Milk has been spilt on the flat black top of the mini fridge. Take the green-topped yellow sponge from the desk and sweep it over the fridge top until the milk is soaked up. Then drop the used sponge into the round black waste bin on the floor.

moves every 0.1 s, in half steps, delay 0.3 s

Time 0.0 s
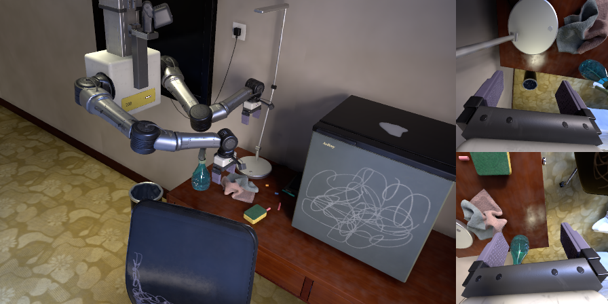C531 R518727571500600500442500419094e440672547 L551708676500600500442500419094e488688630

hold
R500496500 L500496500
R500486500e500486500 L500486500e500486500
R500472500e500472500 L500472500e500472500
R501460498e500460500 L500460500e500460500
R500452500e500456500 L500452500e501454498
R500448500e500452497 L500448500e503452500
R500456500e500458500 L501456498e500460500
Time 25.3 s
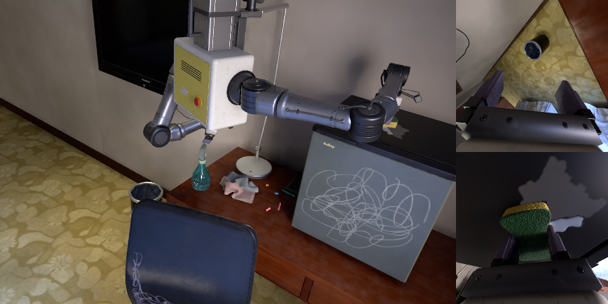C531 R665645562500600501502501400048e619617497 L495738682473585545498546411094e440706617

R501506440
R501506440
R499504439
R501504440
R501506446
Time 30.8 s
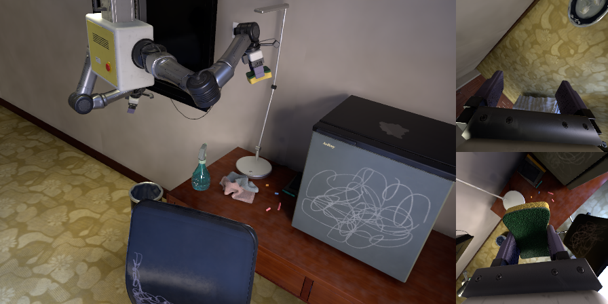C531 R541626622534594509527500404048e488621556 L371738761468585541510546412094e325706689

B487564509
B487562509
B488558509
B489555508
B490552507
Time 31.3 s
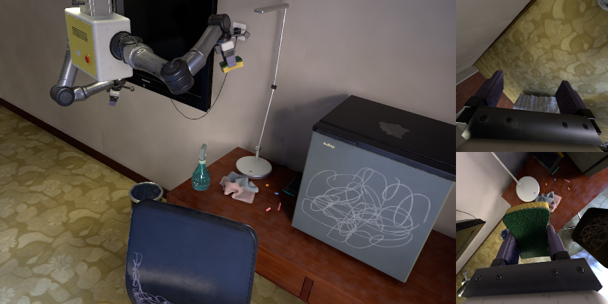C531 R512626649534594510530500405048e462621581 L338738782466585540513546412094e295706708

B492548507
B493543506
B493539506
B494534505
B495529504
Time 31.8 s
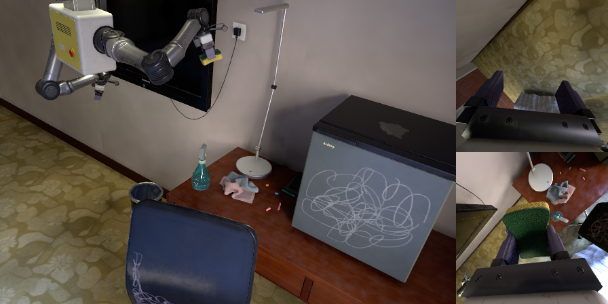C531 R491626670533594511533500405048e442621600 L313738798465585539516546413094e271706722

B496524503
B498519503
B498514502
B498509501
hold
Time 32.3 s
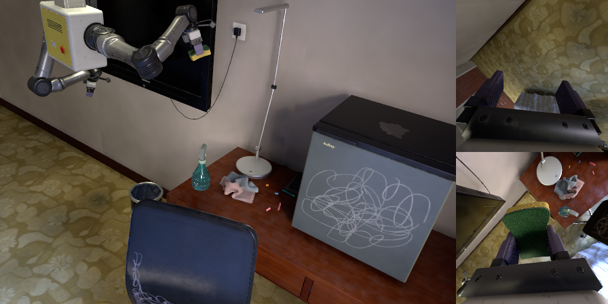C531 R479626681533594512534500406048e431621611 L299738806464585538517546413094e259706730

hold
hold
hold
hold
hold
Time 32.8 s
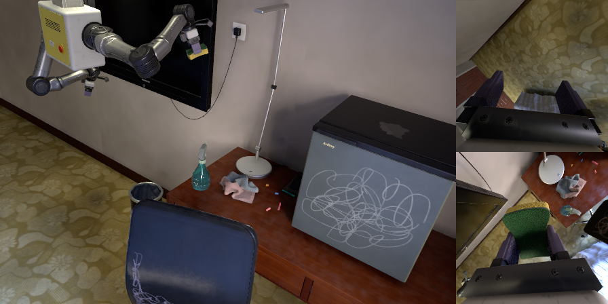C531 R477626682533594512534500406048e430621612 L297738807464585538517546413094e257706731

hold
hold
R500502500 L500502500
R500508500e500508500 L500508500e500508500
R500518500e500520500 L500518500e500520500
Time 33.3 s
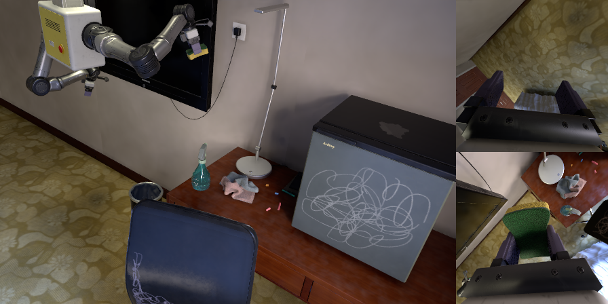C531 R477626682533594512534500406048e430621612 L297738807464585538517546413094e257706731

R500528500e502530501 L500528500e500530500
R500536500e500536500 L500536500e500536500
R500544500e498540499 L500544500e500540500
R500550500e495542496 L500550500e501542498
R500548500e497542498 L500548500e501542498
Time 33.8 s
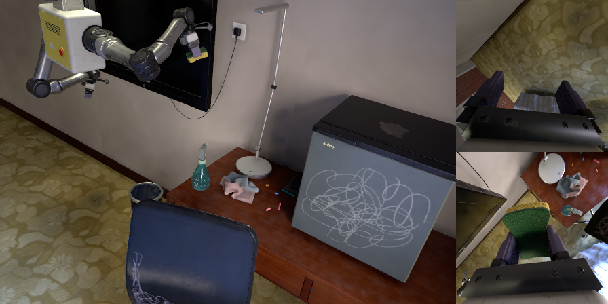C531 R477632682533594512534500406048e430627612 L297744807464585538517546413094e257711731

R500546500e498542499 L500546500e500542500
R500544500e500544500 L500544500e500542500
R500542500e500542500 L500542500e500542500
R500538500e502542501 L500538500e500542500
R500538500e502542501 L500540500e500542500
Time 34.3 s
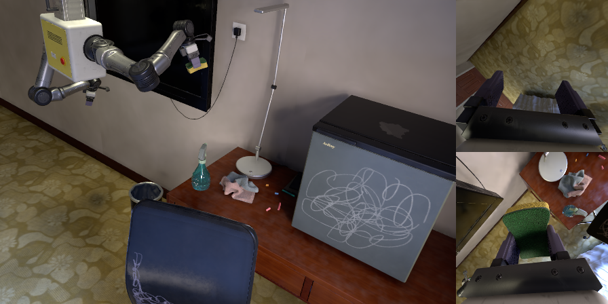C531 R477646682533594512534500406048e429639611 L297757807464585538517546413094e257723731

R500542500e500542500 L500542500e500542500
R500542500e500542500 L500542500e500542500
R500542500e500542500 L500542500e500542500
R500538500e502540501 L500540500e500542500
R500540500e500542500 L500540500e500542500
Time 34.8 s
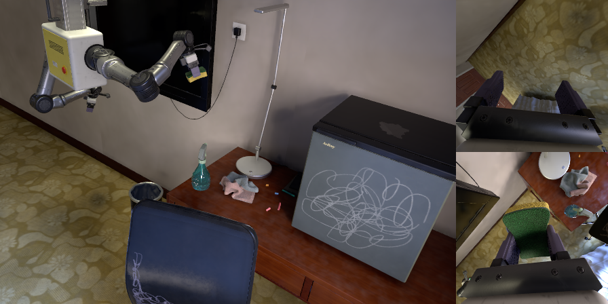C531 R477657682533594512534500406048e429650611 L297768807464585538517546413094e257734731

R500544500e500542500 L500542500e500542500
R500544500e500542500 L500544500e500542500
R500542500e500542500 L500542500e500542500
R500540500e500542500 L500540500e500542500
R500540500e502542501 L500540500e500542500
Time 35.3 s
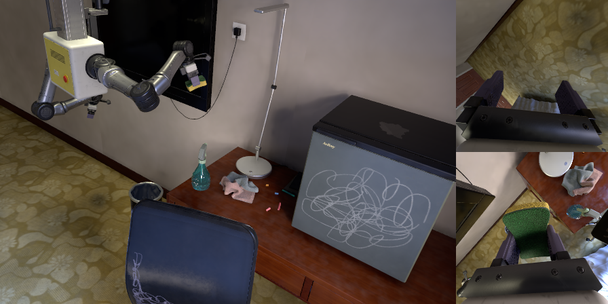C531 R477668682533594512534500406048e429661611 L297780807464585538517546413094e257746731

R500540500e502542501 L500540500e500542500
R500542500e500542500 L500542500e500542500
R500540500e500542500 L500542500e500542500
R500540500e500542500 L500542500e500542500
R500538500e502540501 L500538500e500542500
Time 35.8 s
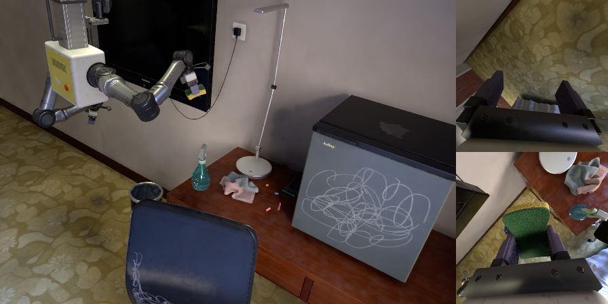C531 R477680682533594512534500406048e429673611 L297791807464585538517546413094e257757731

R500532500e505542504 L500530500e499542502
R500522500e505532504 L500520500e499532502
R500510500e502514501 L500510500e500516500
hold
hold
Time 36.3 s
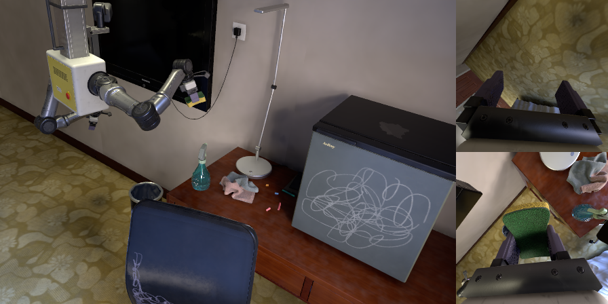C531 R477688682533594512534500406048e430683612 L297800807464585538517546413094e257768731

hold
L500502500
hold
R495512504
R486532512500500503500
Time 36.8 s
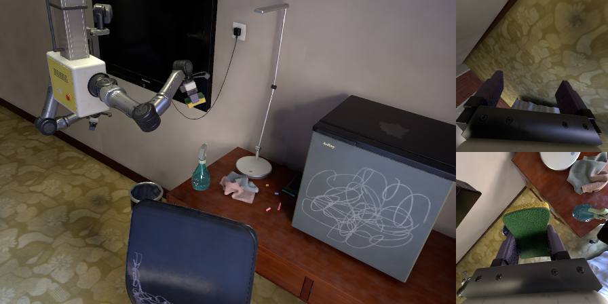C531 R477689682533594512534500406048e430684612 L297800807464585538517546413094e257768731

R479554521
R472570526499500504500
R466582532
R462590534499500504500
R460596535498500506500
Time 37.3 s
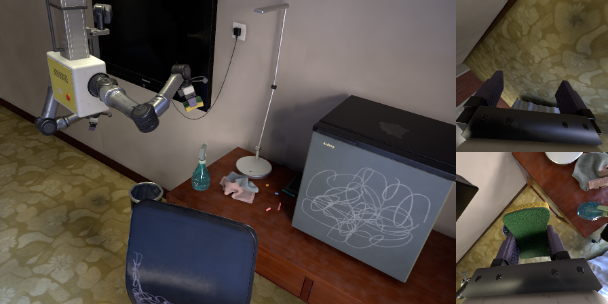C531 R473699686531594512534500406048e428684611 L297800807464585538517546413094e257768731

R459596537498500506500
R459594537499500504500
R459594537499500504500
R459594537498498506500
R459594537498498506500
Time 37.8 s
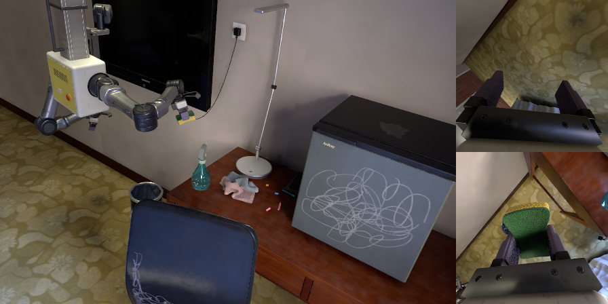C531 R462725696527596510534500406048e430683612 L297800807464585538517546413094e257768731

R460592535499500504500
R459594537499500504500
R459594537498500506500
R461592538498500506500
R461592538499500504500e544532567
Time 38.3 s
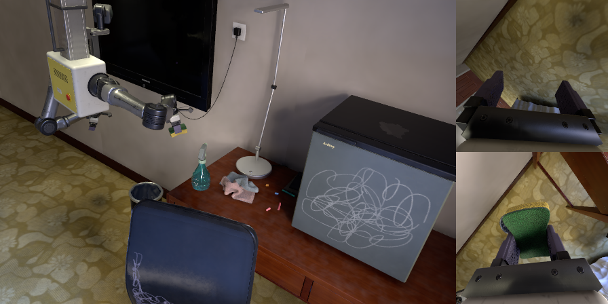C531 R451751706523597508534500406048e440687622 L297800807464585538517546413094e257768731

R458594538499500504500
R459592537499500504500
R458594536498500506500
R459592537498500506500
R458592538499500504500
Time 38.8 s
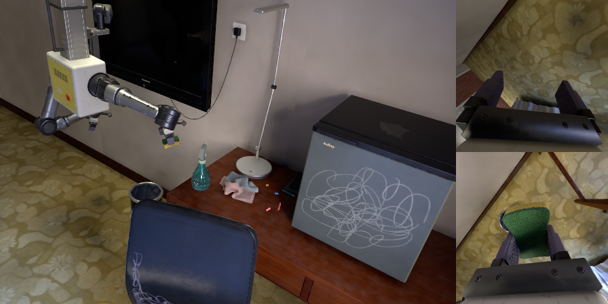C531 R440776716518598507534500406048e451697641 L297800807464585538517546413094e257768731

R458592538499500504500e510560579
R458590538498500506500
R458590538
R458592538499500504500
R456592537498500506500
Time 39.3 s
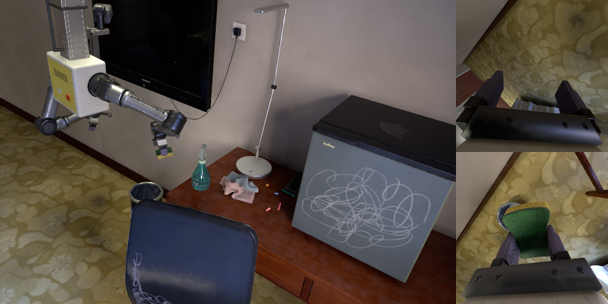C531 R429802726514599505534500406048e455714662 L297800807464585538517546413094e257768731

R458592538498500506500
R458592538499500504500
R457590540499500504500
R455590539499500504500
R457590540499500504500e454558563
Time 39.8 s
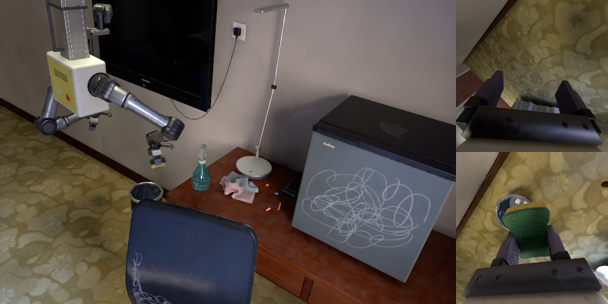C531 R418827737509600503534500406048e449733680 L297800807464585538517546413094e257768731

R458590538499500504500
R457590540499500504500
R455590539498500506500
R455590539498500506500
R461582538
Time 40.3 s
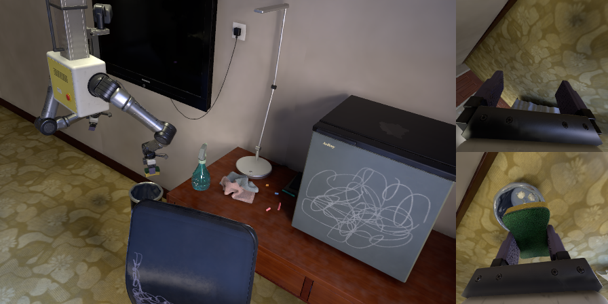C531 R406852748505600502534500406048e435750696 L297800807464585538517546413094e257768731

R466570532500500503500
R475554523
R483538515499500502500
R491522511
R498510506
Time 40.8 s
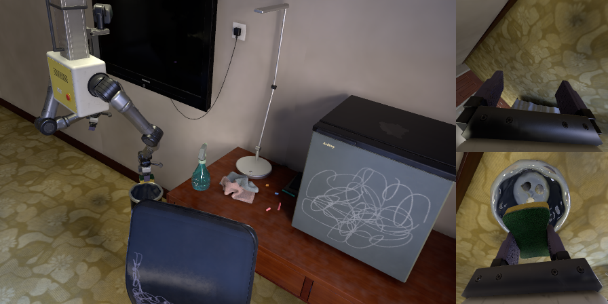C531 R395873757501600501534500406048e415762710 L297800807464585538517546413094e257768731

hold
hold
hold
hold
R500498500500500500530
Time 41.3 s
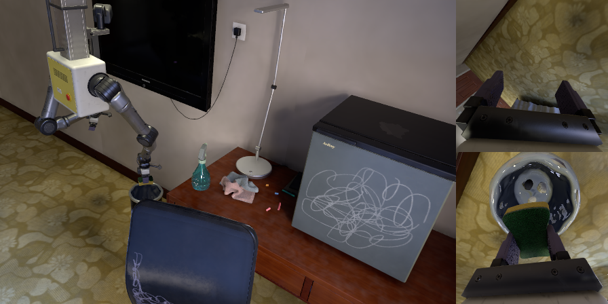C531 R394876758500600500534500406048e410763713 L297800807464585538517546413094e257768731

hold
R500500500
hold
hold
hold
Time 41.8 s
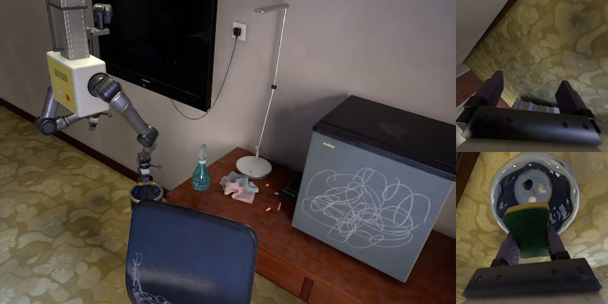C531 R394876758500600500534500406048e410763713 L297800807464585538517546413094e257768731

hold
hold
R498498499500500500516
R494484498
R491466495
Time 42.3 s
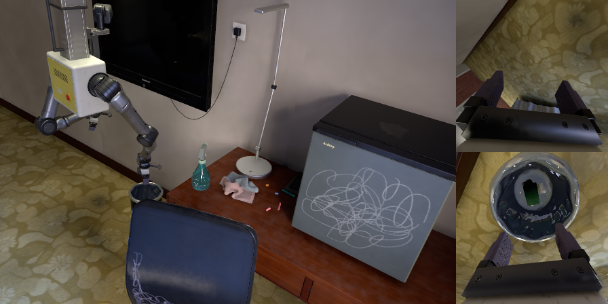C531 R394876758500600500534500406078e410763713 L297800807464585538517546413094e257768731

R485450493
R482440491
R477432490
R476428492
R478436493
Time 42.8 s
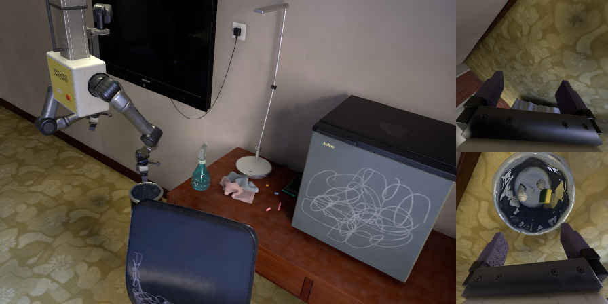C531 R391866757501600500534500406094e419760709 L297800807464585538517546413094e257768731

R482448494
R485462496
R490474497
R494486498
hold
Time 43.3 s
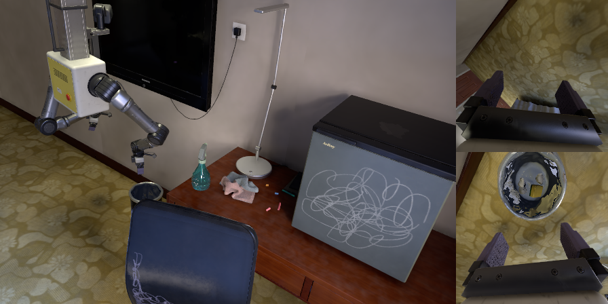C531 R386850755501600500534500406094e427754705 L297800807464585538517546413094e257768731

hold
hold
hold
hold
hold
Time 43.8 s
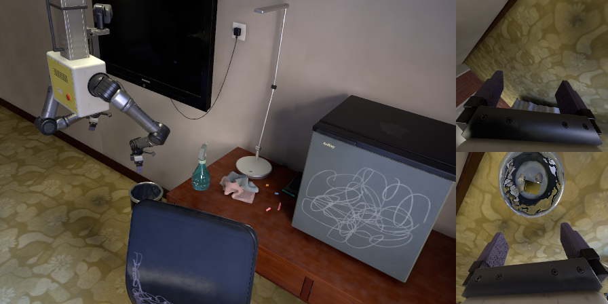C531 R385848754501600500534500406094e428754704 L297800807464585538517546413094e257768731

hold
hold
hold
hold
hold
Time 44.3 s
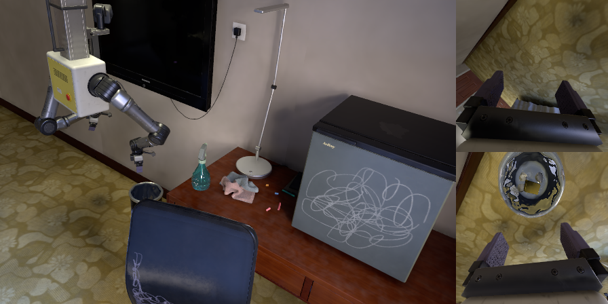C531 R385848755500600500534500406094e428754704 L297800807464585538517546413094e257768731

hold
hold
hold
hold
hold
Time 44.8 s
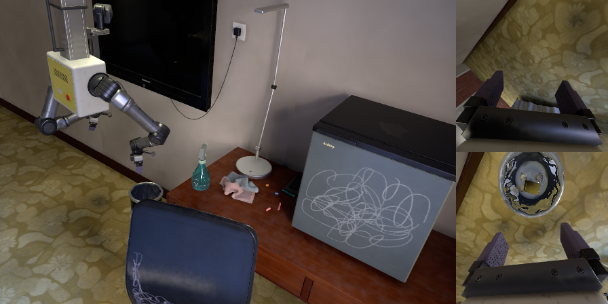C531 R385848755500600500534500406094e428754704 L297800807464585538517546413094e257768731

hold
hold
hold
hold
hold
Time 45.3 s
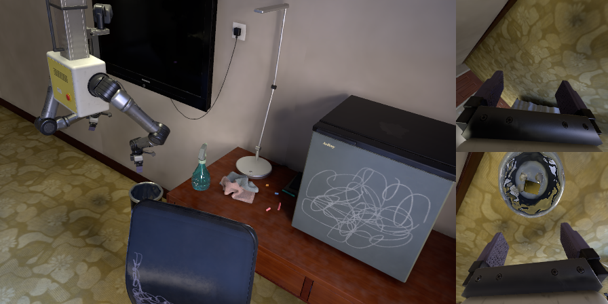C531 R385848755500600500534500406094e428754704 L297800807464585538517546413094e257768731

done
